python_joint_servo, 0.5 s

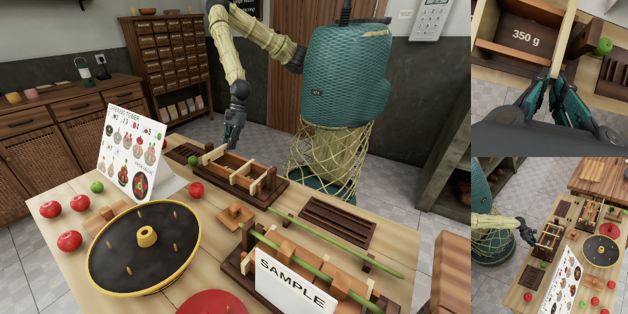R joints 128 25 40 118 82 42 80, 723 -69 81, 39 7 -92, 17 -99 0, 11. Torso joints 520. Base. Camera 1211 587 540, -52 -66 -54, -76 64 -5
arm.servo_j([2.233, 0.444, 0.701, 2.053, 1.433, 0.732, 1.397])
arm.gripper.move(0.011)
torso.move(0.520)
base.move(0.000, 0.000, 0.000)

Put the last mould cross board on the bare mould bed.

arm.servo_j([2.216, 0.437, 0.695, 2.048, 1.422, 0.731, 1.412])
arm.gripper.move(0.000)
